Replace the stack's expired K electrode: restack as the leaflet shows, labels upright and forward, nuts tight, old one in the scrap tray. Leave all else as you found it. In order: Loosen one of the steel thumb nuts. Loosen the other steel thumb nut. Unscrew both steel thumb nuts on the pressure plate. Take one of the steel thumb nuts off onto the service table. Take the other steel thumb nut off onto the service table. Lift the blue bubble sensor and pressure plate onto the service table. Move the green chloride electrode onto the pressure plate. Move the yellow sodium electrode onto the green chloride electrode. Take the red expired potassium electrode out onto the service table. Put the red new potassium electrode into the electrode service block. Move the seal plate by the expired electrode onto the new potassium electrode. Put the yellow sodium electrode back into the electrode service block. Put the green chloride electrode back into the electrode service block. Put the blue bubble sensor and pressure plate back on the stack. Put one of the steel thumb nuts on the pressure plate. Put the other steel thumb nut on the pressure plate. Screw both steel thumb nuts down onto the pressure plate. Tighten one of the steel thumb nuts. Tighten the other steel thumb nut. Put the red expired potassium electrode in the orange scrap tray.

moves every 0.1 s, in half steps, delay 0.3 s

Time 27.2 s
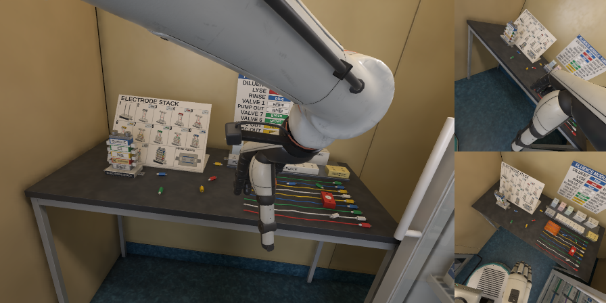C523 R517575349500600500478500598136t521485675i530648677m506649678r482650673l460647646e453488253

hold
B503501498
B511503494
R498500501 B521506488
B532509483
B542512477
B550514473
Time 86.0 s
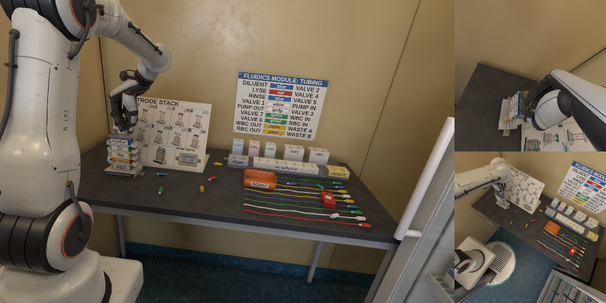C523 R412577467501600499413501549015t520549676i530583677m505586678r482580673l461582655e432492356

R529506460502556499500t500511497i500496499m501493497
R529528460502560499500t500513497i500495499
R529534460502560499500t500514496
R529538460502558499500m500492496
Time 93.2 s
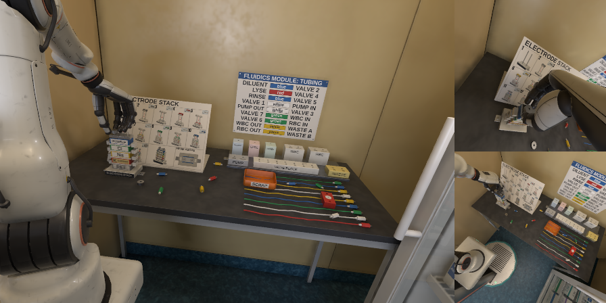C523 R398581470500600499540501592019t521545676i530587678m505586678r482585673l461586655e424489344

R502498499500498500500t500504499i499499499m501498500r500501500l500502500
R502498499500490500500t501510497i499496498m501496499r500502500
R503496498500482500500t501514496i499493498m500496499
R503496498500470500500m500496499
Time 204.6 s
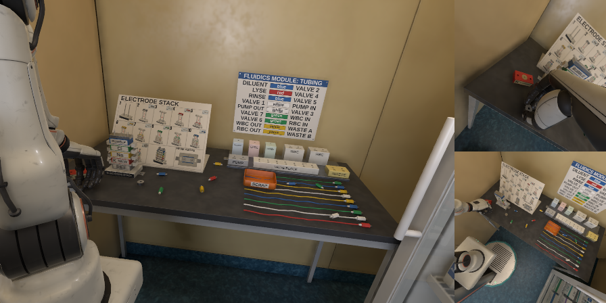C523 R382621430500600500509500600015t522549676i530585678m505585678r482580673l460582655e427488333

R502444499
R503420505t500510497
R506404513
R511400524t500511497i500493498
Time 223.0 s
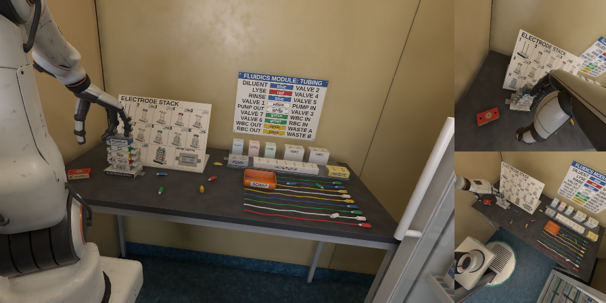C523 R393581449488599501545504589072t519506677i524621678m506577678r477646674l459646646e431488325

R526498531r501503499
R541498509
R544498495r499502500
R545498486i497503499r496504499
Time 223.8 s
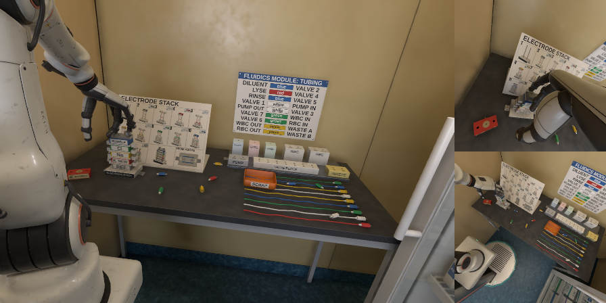C523 R396581457488599500543505590080t519506677i532638677m506577678r484655671l460647646e428488331

R455500488i504496501r506492502
R456500516i506505500r506500500
R474500538i504508500r503505498
R500500545i502505500
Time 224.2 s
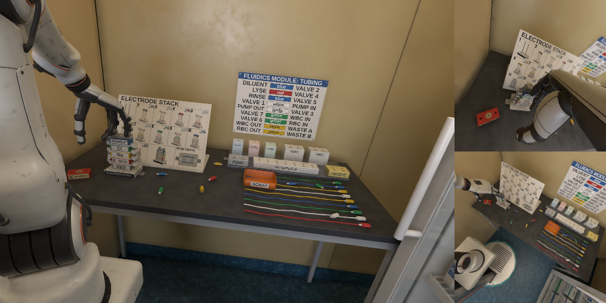C523 R393581449488599501545504589073t519506677i524622678m506577678r477645674l459646646e431488325

R526500531r500503499
R541498509
R546496494i500501500r500501500
R545498486i497503499r498501500
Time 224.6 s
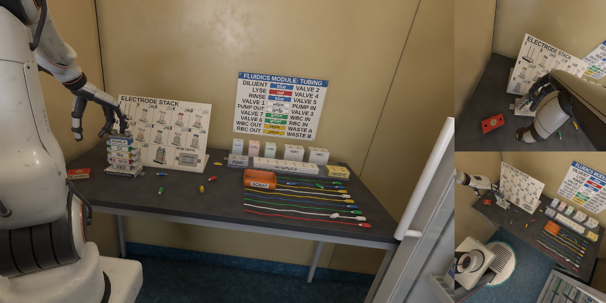C523 R389581457489599500545505589077t519506677i529630678m506577678r482649673l460647646e427488333

R536498468i493500499r494501500
R519498455i491495499r491496502
R491498452i494488501r492488504
R472500459i500483502r498482505
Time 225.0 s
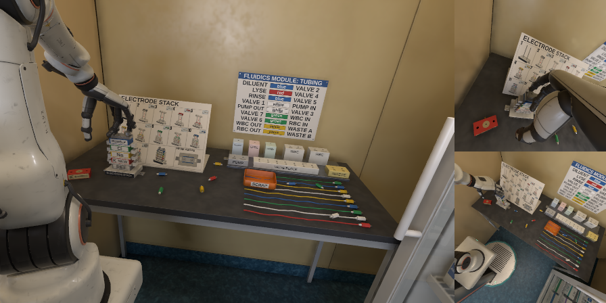C523 R396581457488599500543505590080t519506677i531638677m506577678r485655671l460647646e428488332

R478500476i505492502r505485503
Ri505502501r505499500
Ri503508500r504509498
Rr501511497
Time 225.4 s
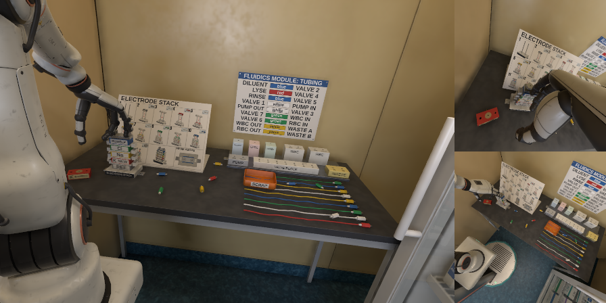C523 R394581449488599501545504589073t519506677i525624678m506577678r477642675l459647646e431488325

R498500501i501503499
R479500511r500502499
R462498522
R476498537
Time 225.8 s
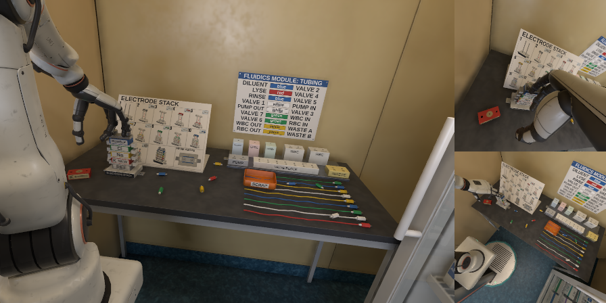C523 R394581449488599501545505589077t519506677i529630679m506577678r482649673l460647646e431488325

R502500544
R526500531
R540498510
R544496495r500501500
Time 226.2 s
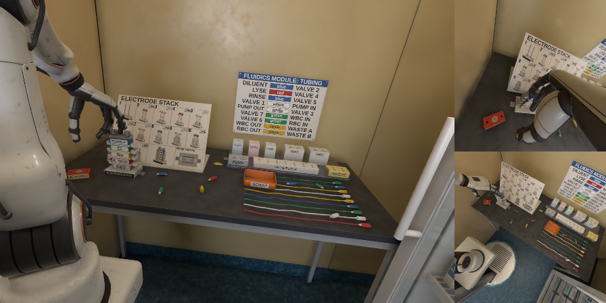C523 R389581455489599500545505589077t519506677i530631678m506577678r482649673l460647646e428488331

R545496486i496503500r497504499
R536498470i492500500r492504499
R520498457i491492501r490499501
R491498452i493483502r491490503
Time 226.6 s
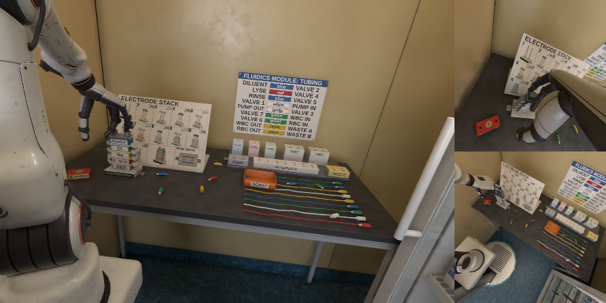C523 R394581458488599500542505590079t519506677i534635678m506577678r486651672l460647646e428488333

R468498461i500481502r498483504
R456500490i504495500r505489502
R455500514i506506499r506500500
R474500538i504510499r504506499
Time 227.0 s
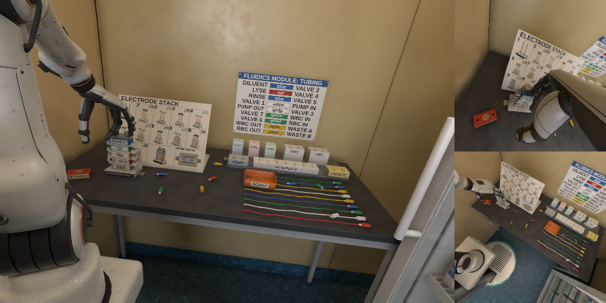C523 R396581450488599501545505589074t519506677i523625679m506577678r475650673l459646646e430488326

R500500545r502506499
R526500531r501503499
R541498509i500501500
R544496495r499502499
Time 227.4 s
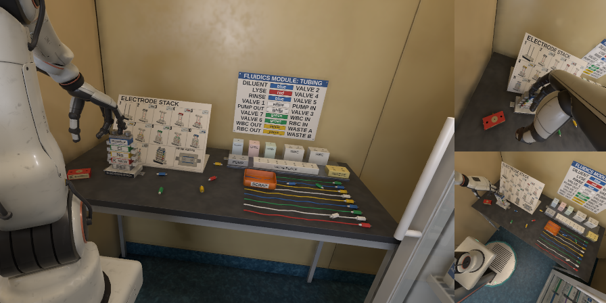C523 R389581455489599500545505589076t519506677i529629678m506577678r482648673l460647646e428488331

R545498486i497504500r496505499
R537498469i493501500r492504499
R522498456i491493501r490499501
R492498453i493485501r492490504
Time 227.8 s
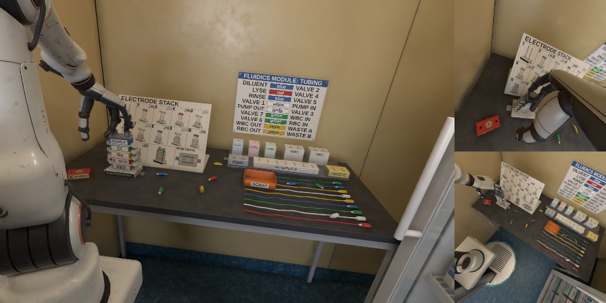C523 R394581458488599500542505590079t519506677i533634678m506577678r485651672l460647646e428488333

R466498462i499483502r500486504
R456500490i504494500r506492502
R456500516i506504500r506500499
R476502537i504508499r504505498
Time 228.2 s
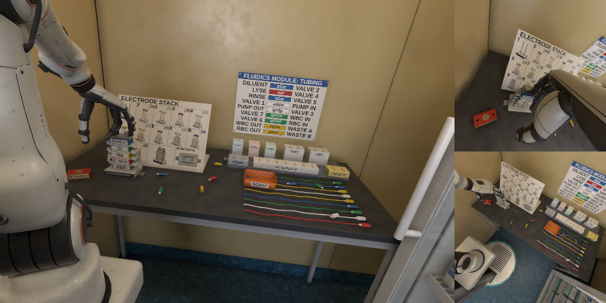C523 R396581450488599501545505589075t519506677i523627678m506577678r475651673l459646646e430488326

R500500545
R526498531
R541498509r500501500
R543498494i500502500
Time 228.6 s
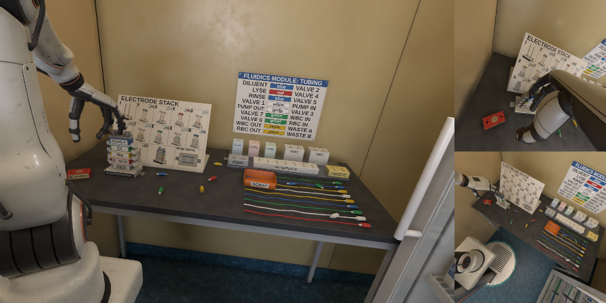C523 R389581455489599500545505589076t519506677i529629678m506577678r482648673l460647646e428488331

R544498484i497503500r497501500
R535498469i493500500r493501500
R519498455i491492501r490496502
R492500450i494483502r492488504
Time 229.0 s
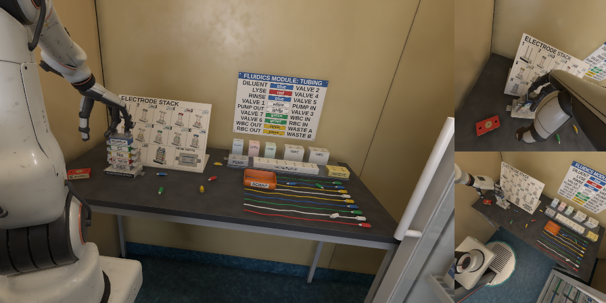C523 R394581458488599500543505590079t519506677i533635678m506577678r486651672l460647646e428488333

R468500461i500481502r499483505
R456500490i504494500r505491502
R456500516i505506500r505502499
R474500538i504510499r504507498
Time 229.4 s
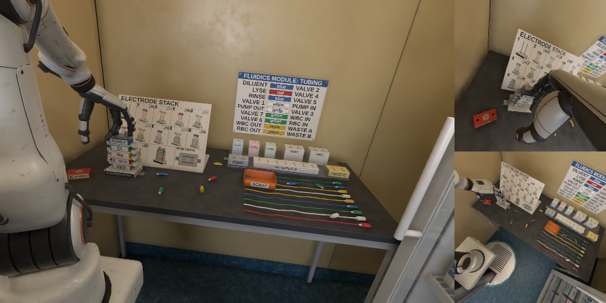C523 R396581450488599501545505589074t519506677i524625679m506577678r476648674l459646646e430488326

R500500545r502507498
R526498531
R540498508i500501500
R543496494
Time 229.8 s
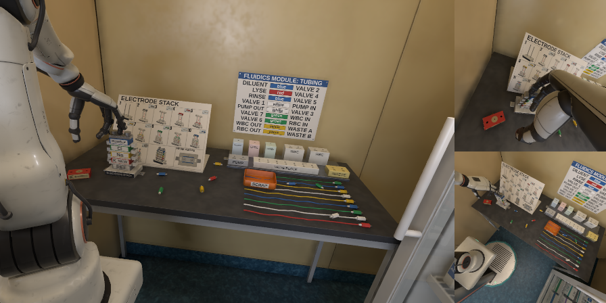C523 R388581455489599500545505589076t519506677i530629678m506577678r482647674l460647646e428488331

R545498486i496503500r496503499
R537498469i492500500r492503499
R519498455i491492501r490498500
R491498452i493485501r491490503
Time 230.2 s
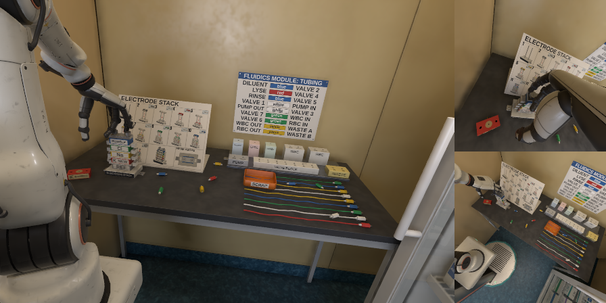C523 R394581458488599500542505590079t519506677i533635678m506577678r486651672l460647646e428488333

R466500462i500484502r499485504
R456500490i505495500r505491503
R456500516i506504500r506500500
R476500537i504508499r504506499
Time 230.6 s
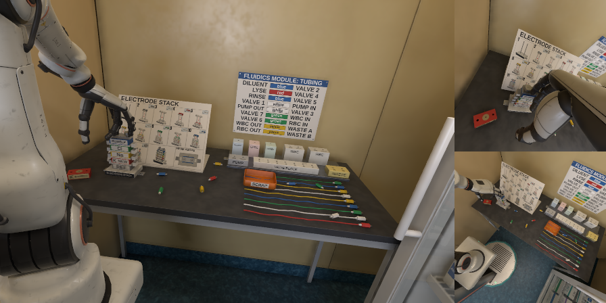C523 R396581450488599501545505589075t519506677i523626678m506577678r475650672l459646646e430488326

R500500545
R525498529i501503500r501503499
R540498508
R545498493i500502500
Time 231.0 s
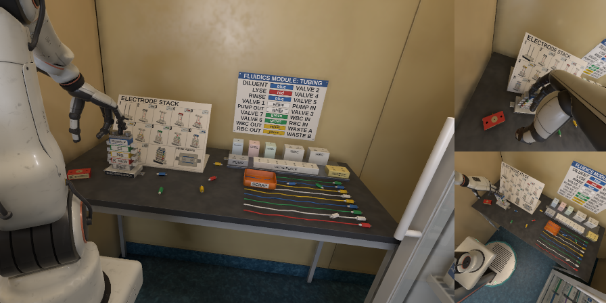C523 R389581455489599500545505589076t519506677i529629678m506577678r482648673l460647646e428488331

R545498486i496504499r496504499
R536498470i492501499r492504499
R522498456i491493500r490498500
R493498452i493485501r492489503
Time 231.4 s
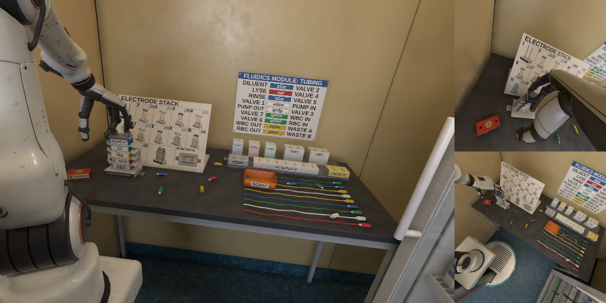C523 R394581458488599500542505590079t519506677i534634678m506577678r486651672l460647646e428488333

R468500461i499481502r499483504
R455500488i504492501r505493502
R455500514i505504500r506501500
R474500538i504509500r504506499
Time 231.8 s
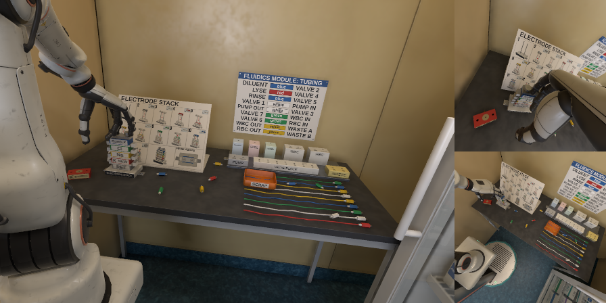C523 R396581450488599501545505589075t519506677i524627678m506577678r476650672l459646646e430488326

R500500545i502508500
R526498531r501503499
R541498509r500501500
R544498495r499502500
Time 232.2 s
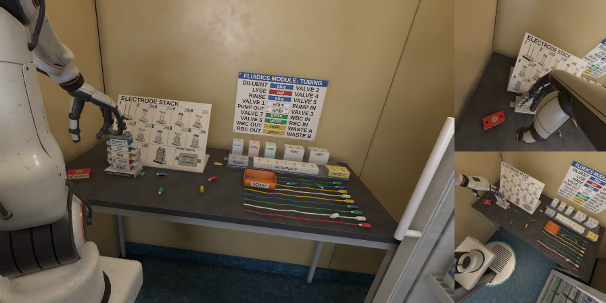C523 R388581455489599500545505589076t519506677i529629678m506577678r482648673l460647646e428488331

R545498486i497503499r496502500
R537498469i492504498r494502500
R523500454i491498499r491498500
R497500450i491488501r492490502
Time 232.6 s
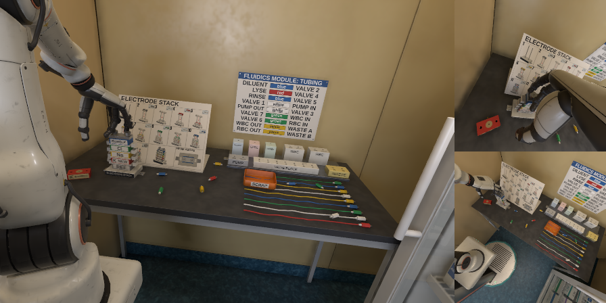C523 R394581458488599500542505590078t519506677i534632678m506577678r485651673l460647646e428488333

R473500458i497481502r497485504
R475498476i503483502r505484503
Ri506497501r505497501
Ri505508500r504505499
